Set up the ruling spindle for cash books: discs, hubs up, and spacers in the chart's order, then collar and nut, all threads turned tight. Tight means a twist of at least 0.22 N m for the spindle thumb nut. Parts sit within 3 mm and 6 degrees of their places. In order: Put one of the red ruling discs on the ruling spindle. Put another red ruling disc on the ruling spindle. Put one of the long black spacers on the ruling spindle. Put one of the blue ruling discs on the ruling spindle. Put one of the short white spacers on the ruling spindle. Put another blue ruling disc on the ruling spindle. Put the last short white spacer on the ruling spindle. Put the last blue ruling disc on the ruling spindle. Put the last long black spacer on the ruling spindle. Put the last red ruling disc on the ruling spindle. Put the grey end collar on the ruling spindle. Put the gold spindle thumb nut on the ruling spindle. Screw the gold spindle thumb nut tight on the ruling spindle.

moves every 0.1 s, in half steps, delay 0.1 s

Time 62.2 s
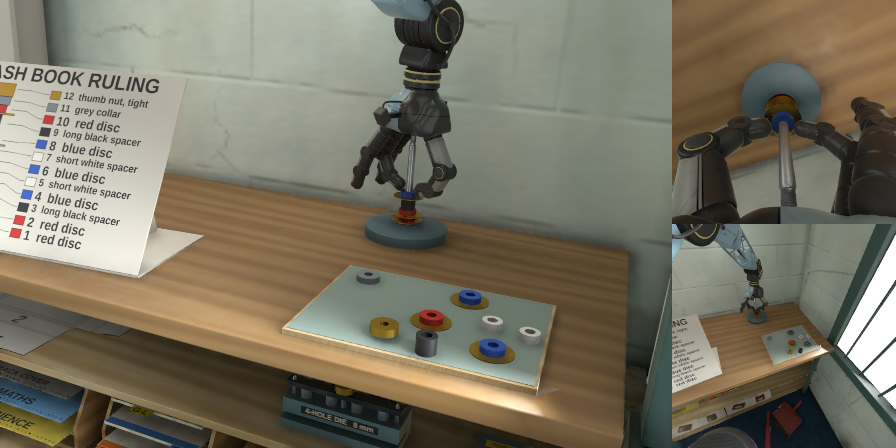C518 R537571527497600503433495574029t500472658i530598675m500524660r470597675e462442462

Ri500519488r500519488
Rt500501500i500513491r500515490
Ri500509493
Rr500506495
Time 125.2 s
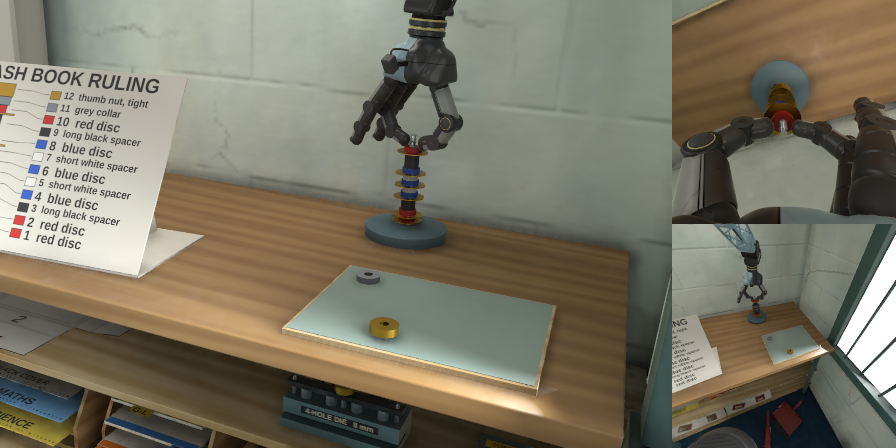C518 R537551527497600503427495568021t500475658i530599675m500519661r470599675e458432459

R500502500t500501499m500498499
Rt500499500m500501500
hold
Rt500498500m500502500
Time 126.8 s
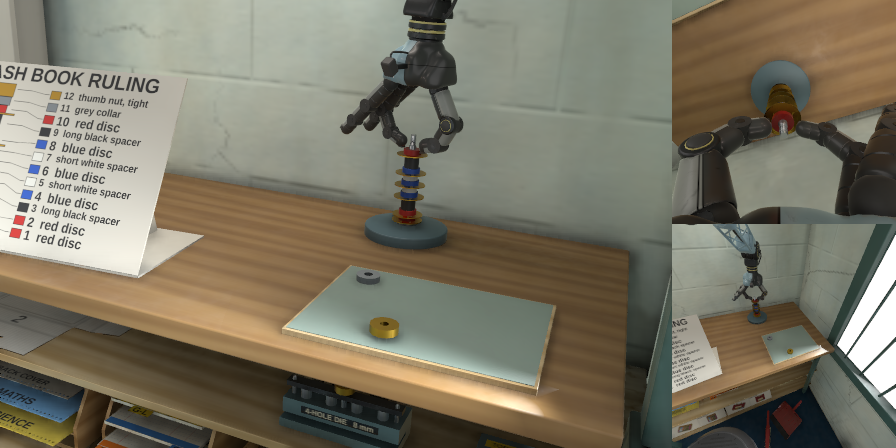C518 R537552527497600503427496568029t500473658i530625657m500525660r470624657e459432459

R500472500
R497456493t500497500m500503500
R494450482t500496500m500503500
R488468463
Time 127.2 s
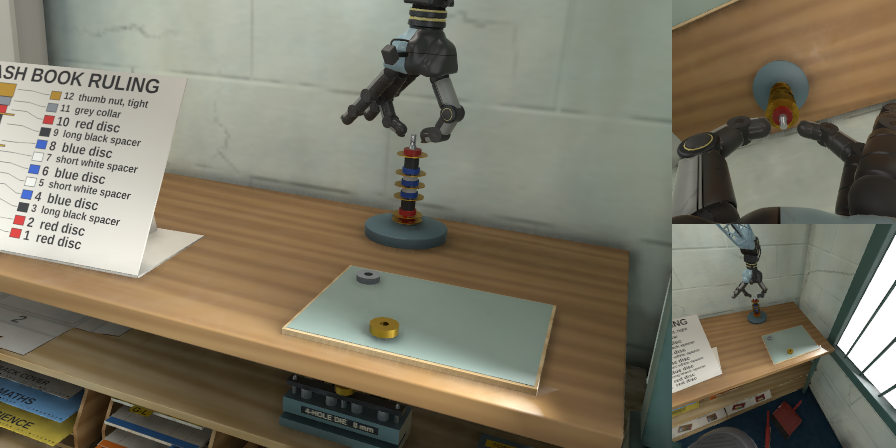C518 R537546526497600503427496568033t500471658i530623658m500527660r470625657e458429458

R480504440
R474536421m500501500
R470550410
R469550405
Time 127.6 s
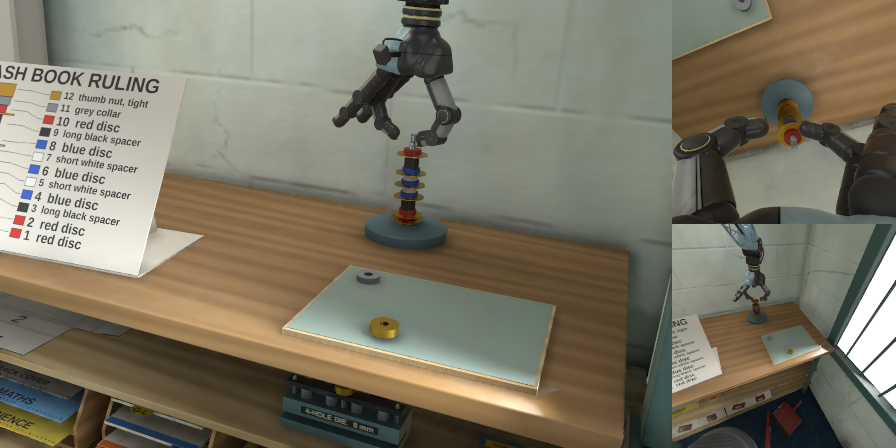C518 R533548514497600503427496568038t500469658i530623658m500529660r470625657e455422451

R468552403
R469552405
R469556407
R470558410
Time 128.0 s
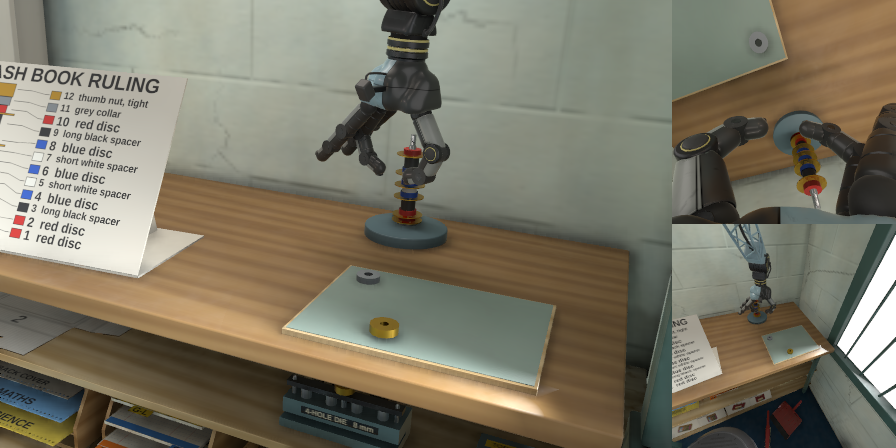C518 R526560492497600503427496568038t500468658i530623658m500529660r470625657e455417438

R471558408
R472560412
R472562420
R480562442
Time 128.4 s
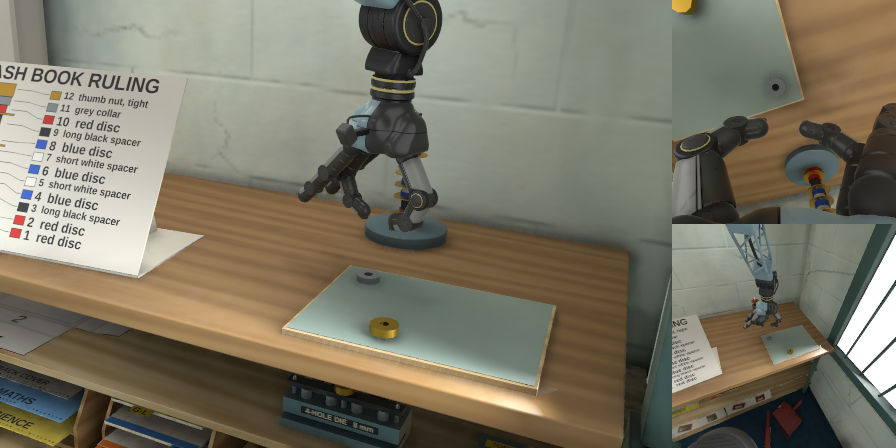C518 R521570476497600503427495568038t500468658i530623658m500529660r470625657e456418431

R488552469
R496534489
R498516498
R500504500
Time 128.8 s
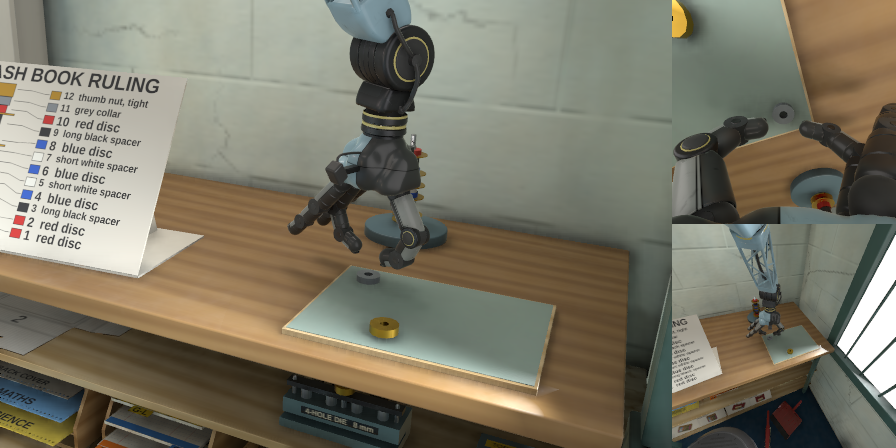C518 R519580470496600503427495568038t500468658i530623658m500529660r470625657e458422427

hold
hold
hold
R498512502
R498524502
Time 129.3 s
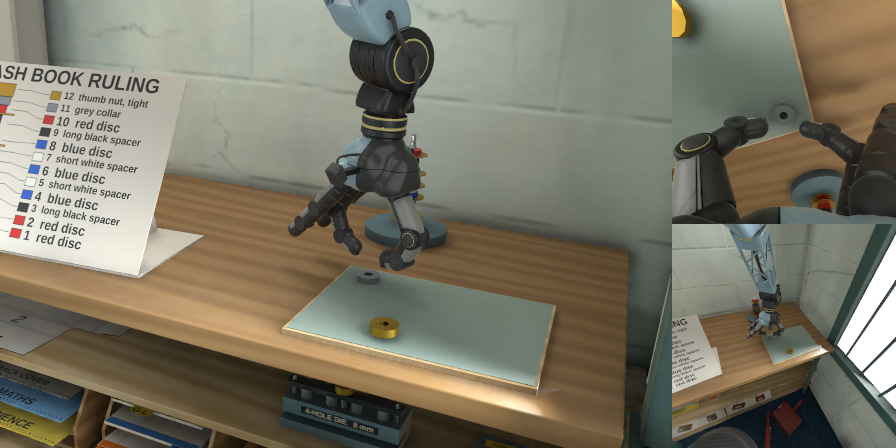C518 R519580470497600503427495568038t500468658i530623658m500529660r470625657e459422427

R498532502
R502526500t500503500m500498500
R500516500t500506500m500495500
R500508500m500491500
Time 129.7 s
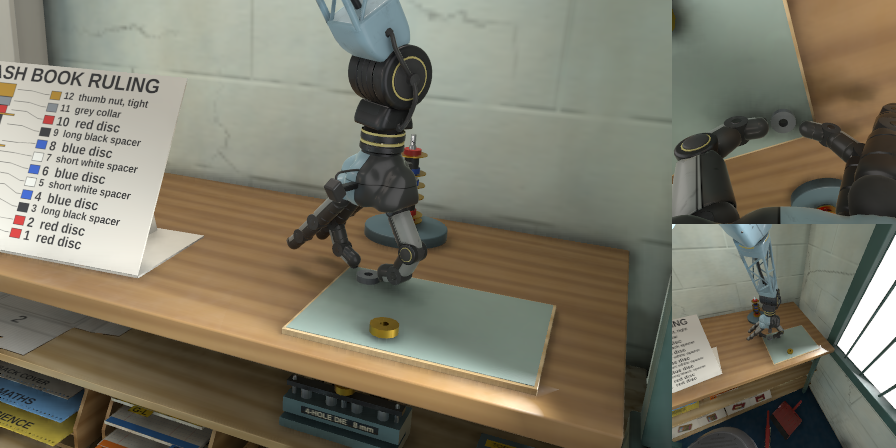C518 R519586471496600503427495568036t500469658i530623658m500529660r470625657e460426428

Rm500495500
Rt500503500m500495500
Rt500498500m500499500
Rt500499499i500500499m500497499r500499501
Rt500501498i500497502m500494497r500493506
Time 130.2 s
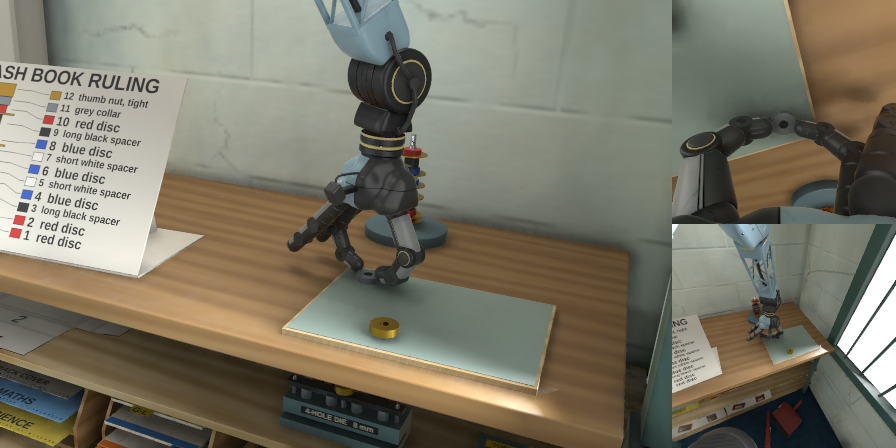C518 R518586471497600503427495568026t500474659i530623658m500523661r470625657e461426429

Rt500505497i500493506m500491496
Rt500505498i500493505r500492506
R500494500i500494504r500492506
R500486500i500495504r500492506
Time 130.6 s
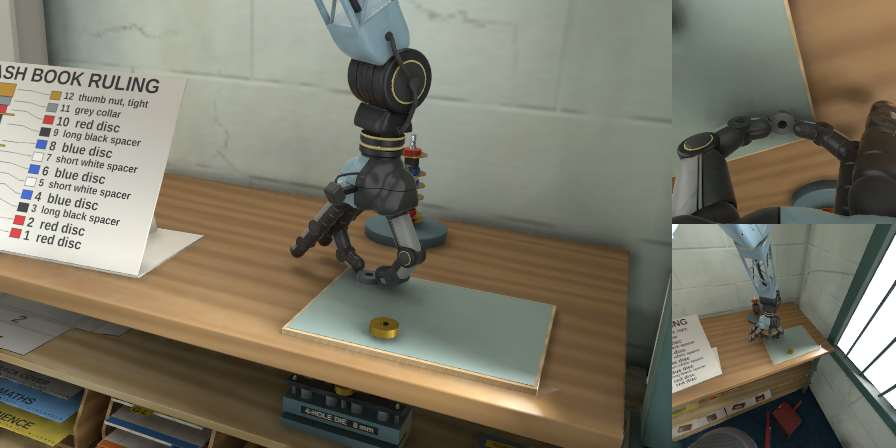C518 R518586471497600503427495568026t500473658i530615665m500521660r470618663e461426429

R500470502i500492505r500492505
R503452507i500492505r500492505
R509436524i500495503r500492505
R516426548i500495503m500492497r500492505
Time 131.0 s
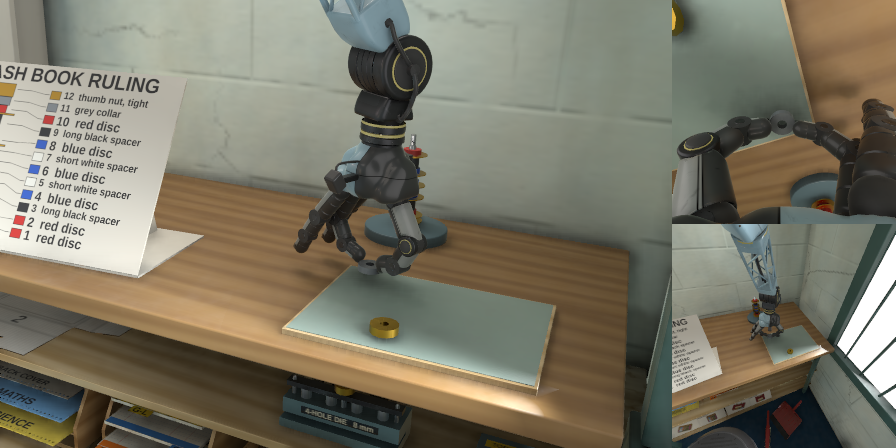C518 R519579472497600503427495568026t500472658i530605672m500521660r470607670e458421428

R522424570r500492504
R528424580
R529426582r500496502
R529428582r500496502
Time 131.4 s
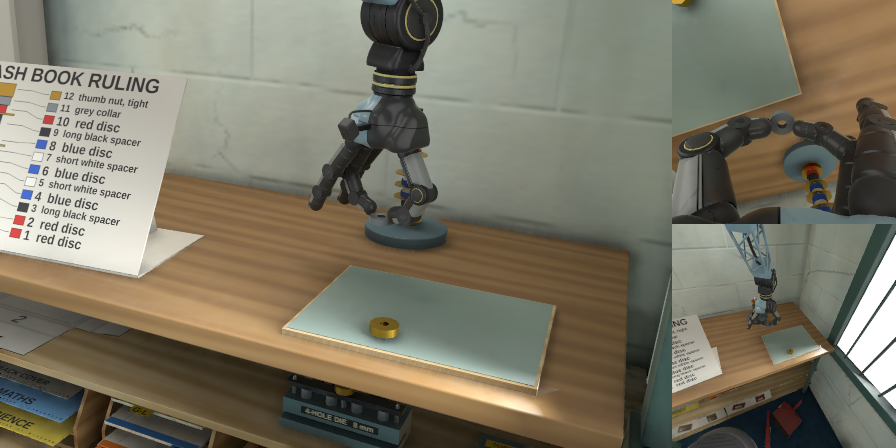C518 R524564485497600503427496568026t500472658i530601674m500521660r470598675e455417435

R529428582500498500500
R529428582
R529430584
R529432586
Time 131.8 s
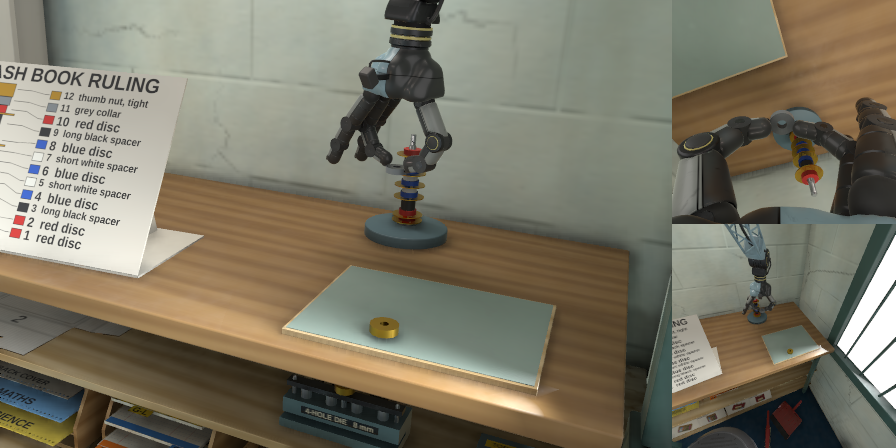C518 R530549502497600503426496568026t500472658i530601674m500521660r470595677e454417443

R529432586
R529430584
R528440578
R525454567
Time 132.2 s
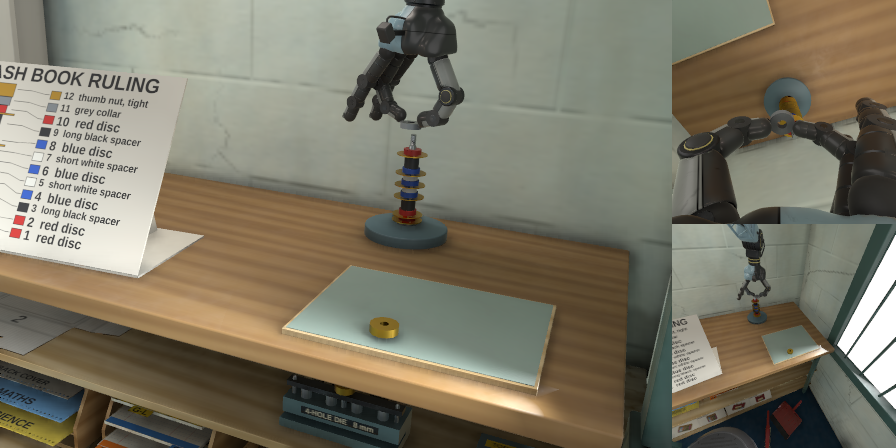C518 R535535519496600503427495568026t500472658i530601674m500521660r470595677e454420453

R516482548
R510510529
R506524511
hold
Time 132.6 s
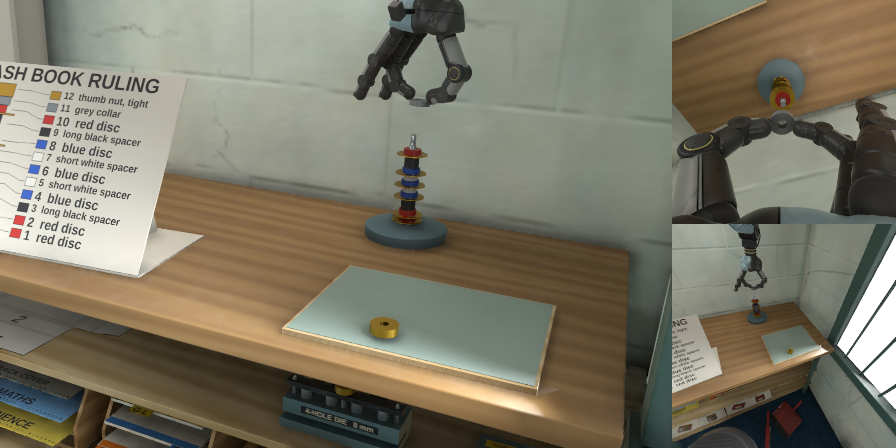C518 R538532527496600503427496568026t500472658i530601674m500521660r470595677e455424458

hold
R498498500
hold
hold
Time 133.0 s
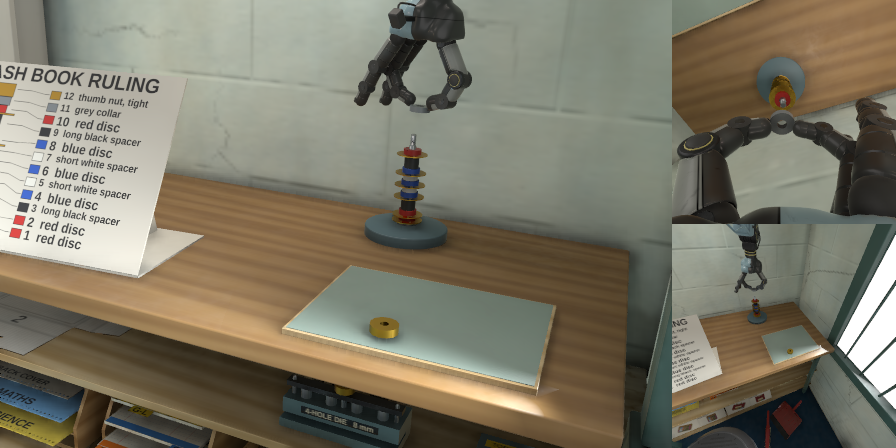C518 R539534528497600503427496568026t500472658i530601674m500521660r470595677e455425459

hold
hold
R495518497
R491536496
R491546494
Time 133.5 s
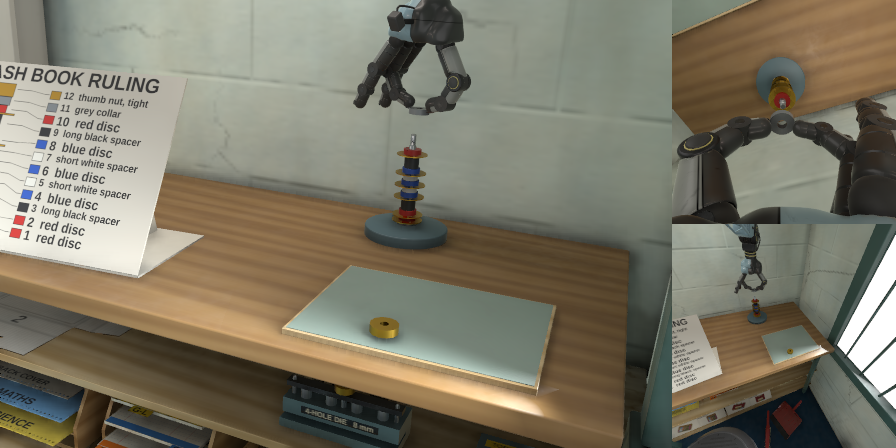C518 R538536527497600503427496568026t500472658i530601674m500521660r470595677e455425459

R495538497e510514494
R497528497
R498520500
R498520500
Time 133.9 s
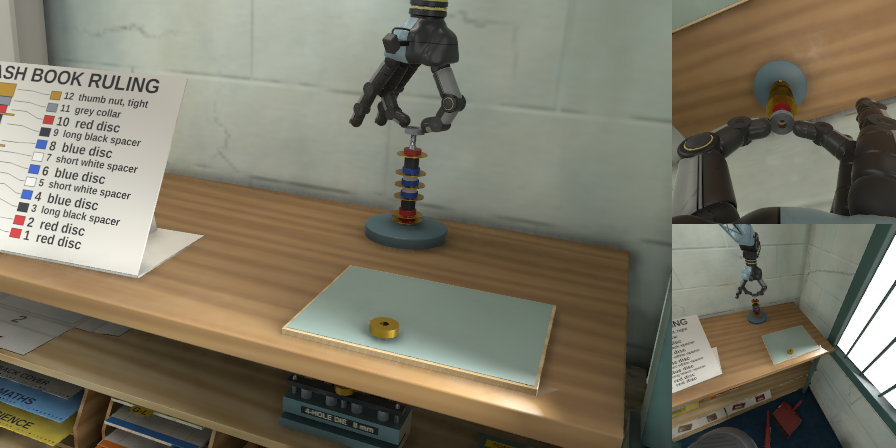C518 R537544527497600503427496568026t500472658i530601674m500521660r470595677e457428458

R500524500
R500526500
R500522500
R498514500
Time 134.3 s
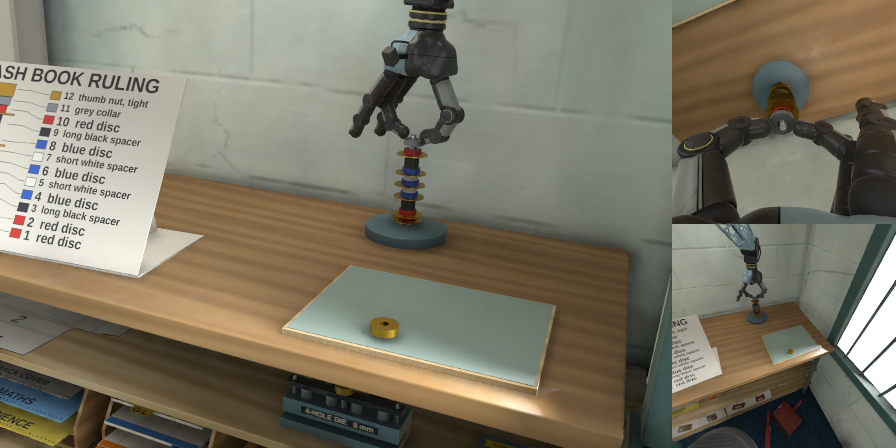C518 R537549527497600503427496568025t500472658i530601674m500521660r470595677e458430458

R498506500t500504498m500494497
Rt500501499m500498499
Rt500499500m500501500
hold
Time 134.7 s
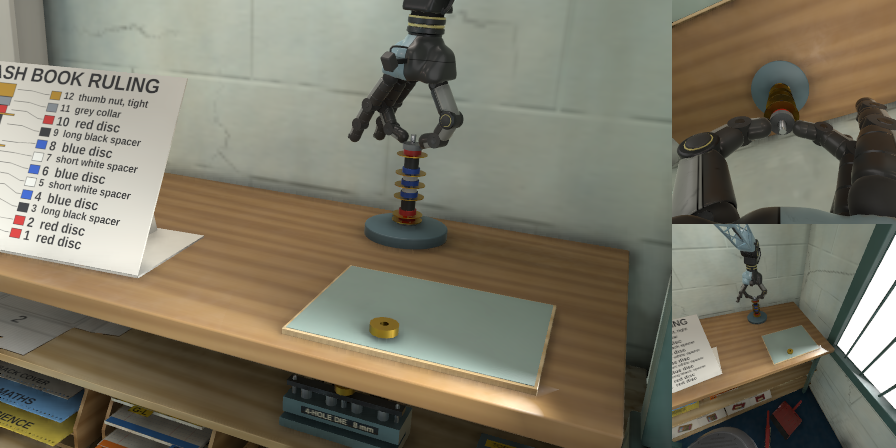C518 R537550527497600503427496568025t500472658i530601674m500521660r470595677e458431458

Rt500498500m500502500
Rt500497500i500505497m500504500r500507497
Ri500513491m500505500r500517491
Rt500499500i500514491r500521487
Ri500514490r500519487
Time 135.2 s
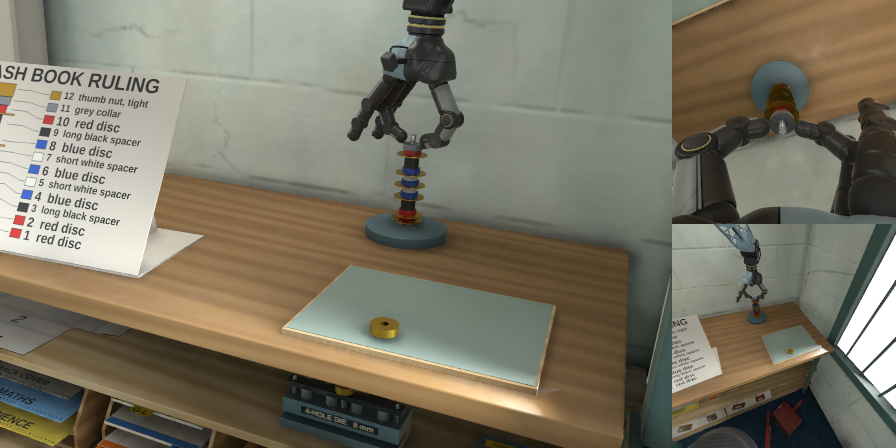C518 R537550527497600503427496568032t500470658i530609669m500525660r470606671e458431458

Rt500501500i500512491r500513490
Ri500508493m500501500r500509493
Ri500505495
Ri500503497r500503497
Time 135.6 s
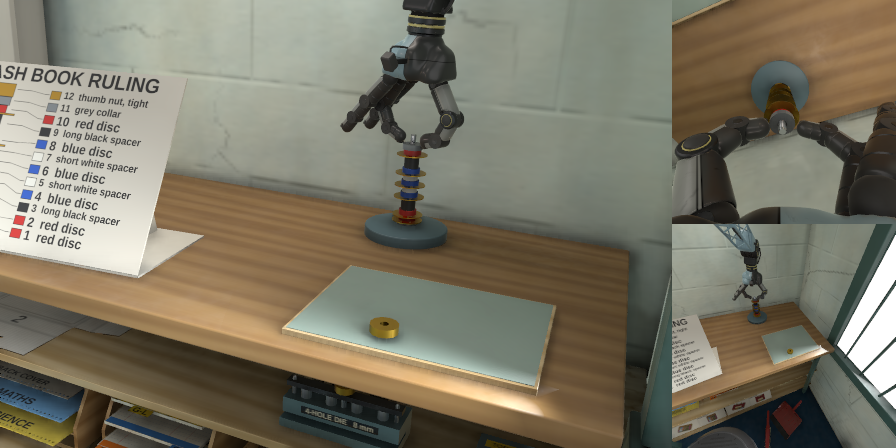C518 R537550527497600503427496568033t500470658i530622660m500527660r470621660e458431458

hold
Rr500501499
Rr500504496
R500490500t500499500m500501500
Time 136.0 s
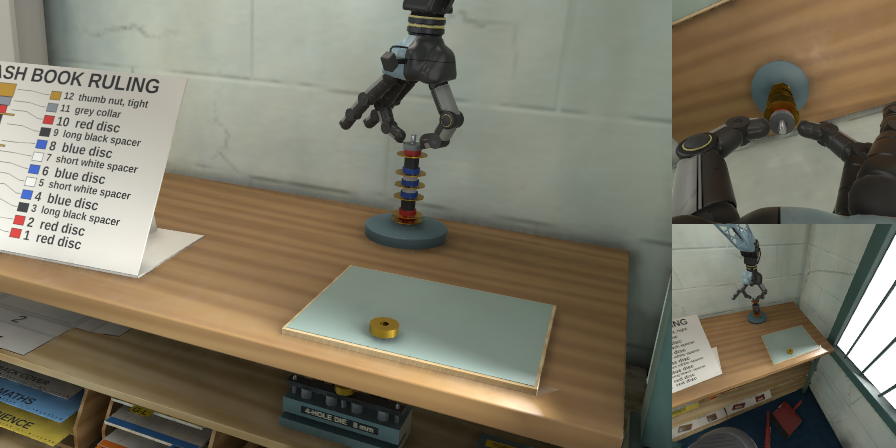C518 R537550527497600503427496568033t500471658i530624657m500527660r470621660e458431458

R500472498r500504496
R495458485500506500500t500497500m500503500r500503497
R484458460500514500500t500495500m500504500
R476476431500526500500r500503497
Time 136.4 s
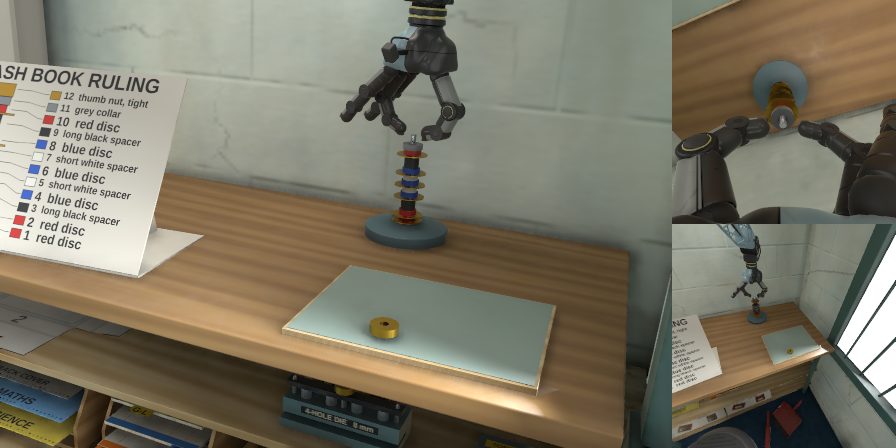C518 R536544525497600503428496570037t500469658i530625657m500529660r470622660e456425456

R470502410498534500500
R469522399498538500500
R467528397498538500500r500503497
R470526393500538500500
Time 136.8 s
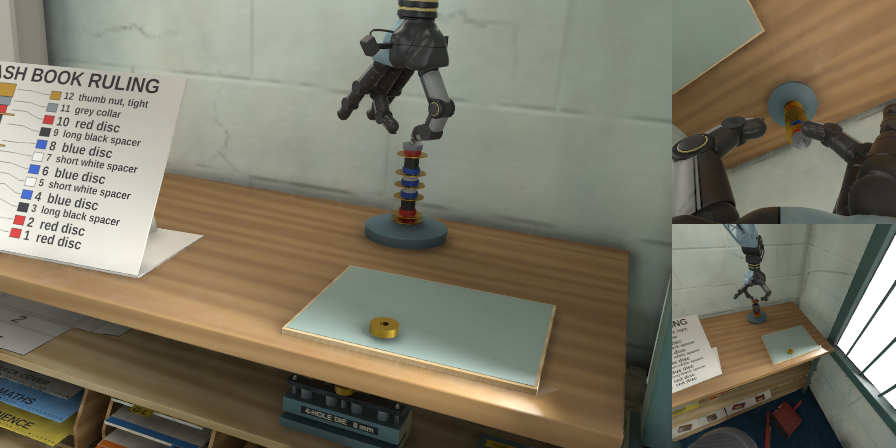C518 R531545510498600503444497582043t500466658i530625657m500531660r470621660e452416449

R474526394500538500500
R480528395498540502500r500503497
R483528400498540502500
R487530401498538502500
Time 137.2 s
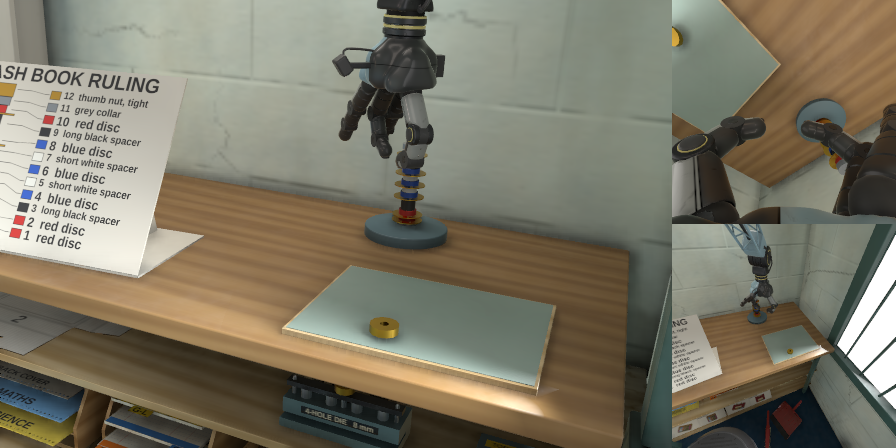C518 R526550489500600503468497595043t500465658i530625657m500532660r470620661e448409440

R489532401498538500500r500503497
R493534400498538500500
R492538402498538500500r500506494
R493540400498538500500r500507494
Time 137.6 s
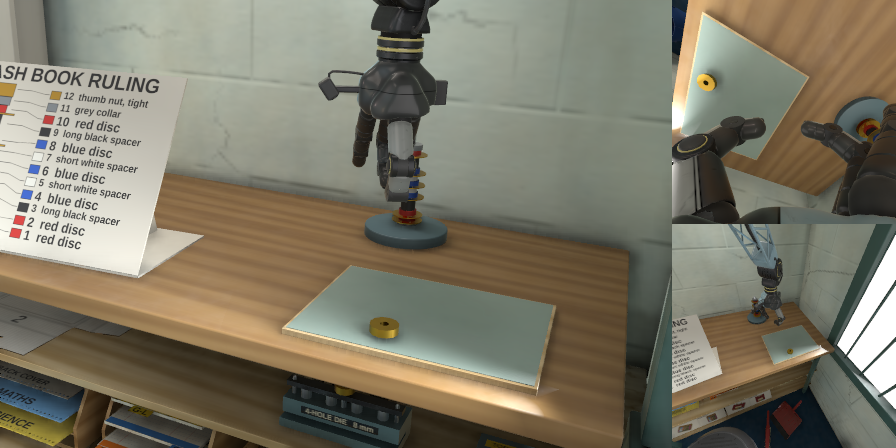C518 R524557466500600502499498600043t500465658i530625657m500532660r470618663e448407433

R493542400500540500500
R494540403500540500500r500504497
R496540403498538502500r500503497
R497546411498536502500
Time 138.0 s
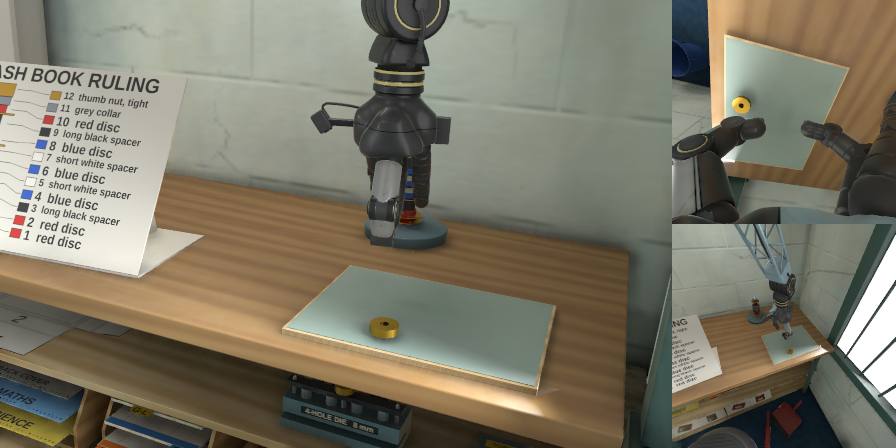C518 R523565448500600501523498597043t500465658i530625657m500532660r470623658e449408428

R498556416498534500500
R498558434498528500500
R498550463498516500500
R499534487
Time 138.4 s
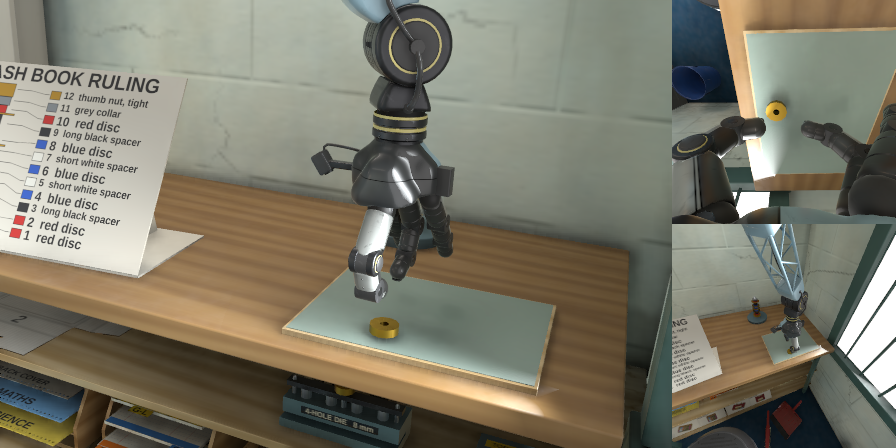C518 R522575432500600500545500589043t500465658i530625657m500532660r470625657e453414423

R498516498
hold
R500500500500500500500
hold
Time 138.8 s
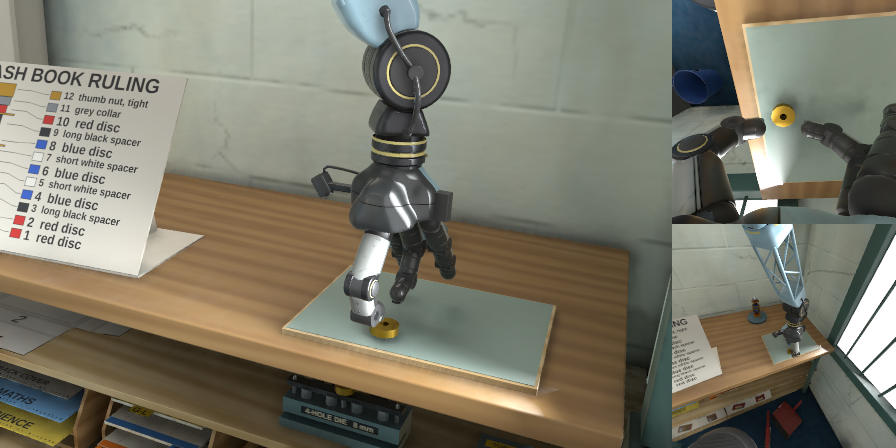C518 R522580430500600500547500588043t500465658i530625657m500532660r470625657e455417423

hold
hold
R498514502
R498530502
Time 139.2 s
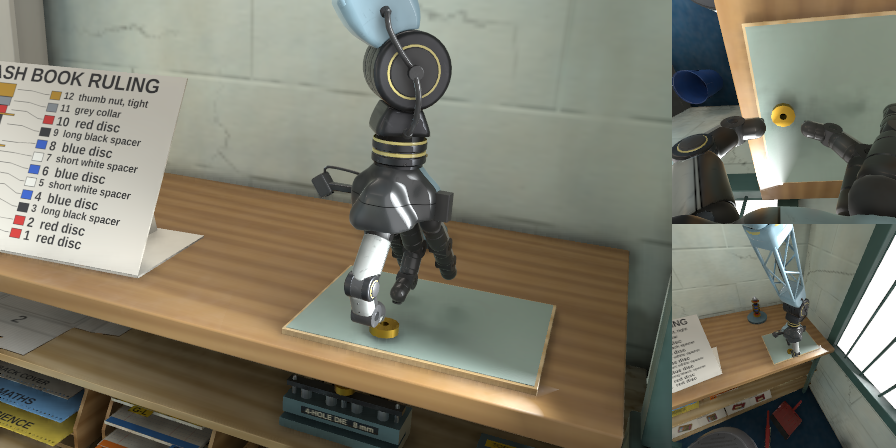C518 R522580430500600500547500588043t500465658i530625657m500532660r470625657e455417423

R498538502
R500534500t500503500m500498499
R500522500t500507500m500495499
R500510500m500495500
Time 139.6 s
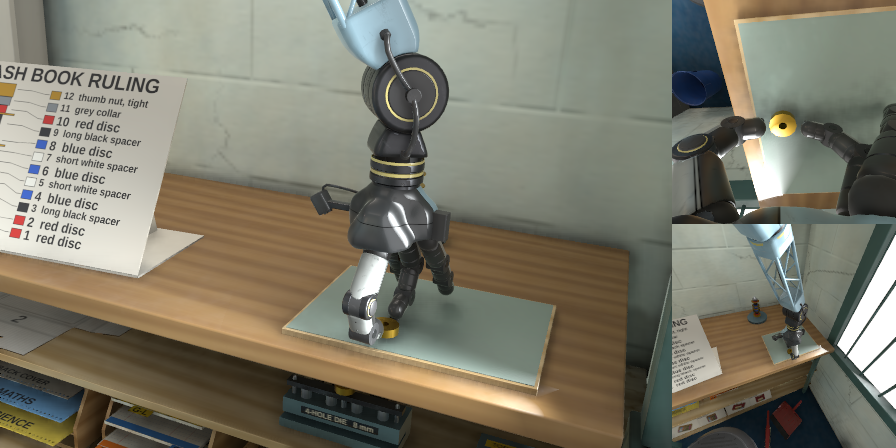C518 R522586430500600500547500588043t500466658i530625657m500531660r470625657e458421423

Rm500495500
Rt500498500m500495500
Rt500499500i500499501m500498499r500499501
Rt500501499i500495504m500496498r500495504
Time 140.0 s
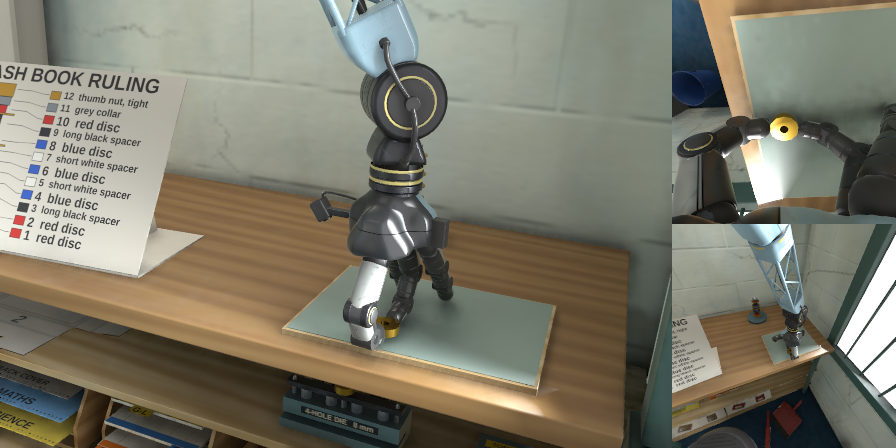C518 R522588430500600500547500588033t500470658i530625657m500527660r470625657e458422423

Rt500505498i500493506m500494497r500493506
Ri500492506r500493506
Rt500506499i500492506m500493498r500492506
R500494500t500505499i500492506r500492506
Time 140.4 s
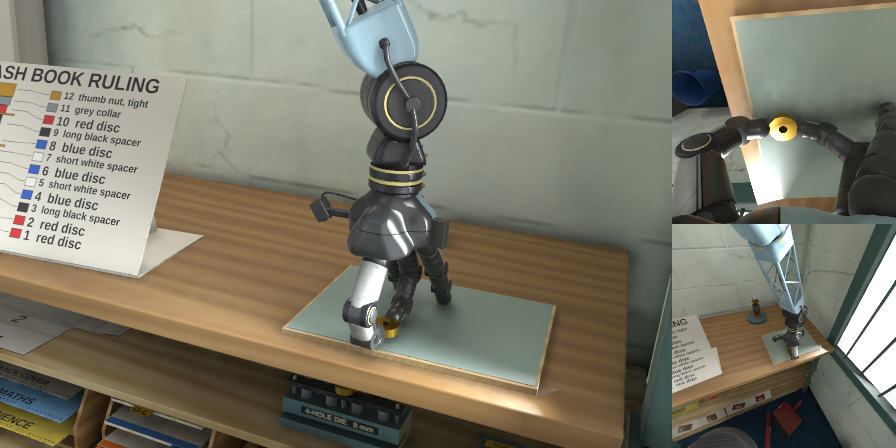C518 R522588430500600500547500588032t500471657i530619661m500525659r470620661e458422423

R498486500i500492506r500492506
R499470504i500492505m500492497r500492505
R501452513500502500500i500492505r500492505
R507436536500506500500i500492505r500492505
